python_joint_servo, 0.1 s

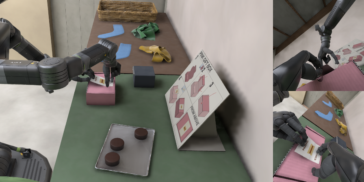R joints 107 21 -93 73 106 -62 -26, 591 -12 88, 0 -13 -99, 26 96 -13, 51, tips 15 14 124, 24 80 125, 6 80 125, -10 40 66, -21 39 59. L joints 44 27 -76 119 -69 -74 90, 509 27 92, 95 -12 -29, -30 -4 -95, 0, tips 15 -42 123, 23 -52 125, 7 -54 124, -10 -43 56, -22 -42 51. Torso joints 165. Base. Camera 517 -1250 760, 15 85 -50, 99 -14 6
right.servo_j([1.860, 0.358, -1.629, 1.282, 1.846, -1.084, -0.445])
right.gripper.move(0.051)
right.move_thumb(0.015, 0.014, 0.124)
right.move_index(0.024, 0.080, 0.125)
right.move_middle(0.006, 0.080, 0.125)
right.move_ring(-0.010, 0.040, 0.066)
right.move_little(-0.021, 0.039, 0.059)
left.servo_j([0.774, 0.479, -1.320, 2.083, -1.204, -1.295, 1.575])
left.gripper.move(0.000)
left.move_thumb(0.015, -0.042, 0.123)
left.move_index(0.023, -0.052, 0.125)
left.move_middle(0.007, -0.054, 0.124)
left.move_ring(-0.010, -0.043, 0.056)
left.move_little(-0.022, -0.042, 0.051)
torso.move(0.165)
base.move(0.000, 0.000, 0.000)

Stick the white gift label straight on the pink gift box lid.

right.servo_j([1.842, 0.359, -1.632, 1.285, 1.834, -1.070, -0.446])
right.move_index(0.024, 0.081, 0.125)
right.move_ring(-0.010, 0.040, 0.067)
left.servo_j([0.773, 0.477, -1.321, 2.080, -1.206, -1.295, 1.576])
left.move_thumb(0.015, -0.052, 0.119)
left.move_index(0.022, -0.046, 0.122)
left.move_middle(0.006, -0.050, 0.122)
left.move_ring(-0.010, -0.042, 0.056)
left.move_little(-0.022, -0.041, 0.051)
